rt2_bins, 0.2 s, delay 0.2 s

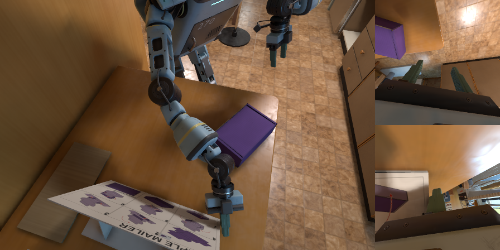R 747 -525 800, 65 -43 -62, 55 84 -1, 0. L 428 73 970, 34 4 -94, -13 99 0, 70. Base. Camera 752 -691 1544, -44 37 -82, 64 77 1

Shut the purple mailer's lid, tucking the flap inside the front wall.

0 120 123 128 128 128 128 255 128 128 128 128 128 128 92 128 128 128
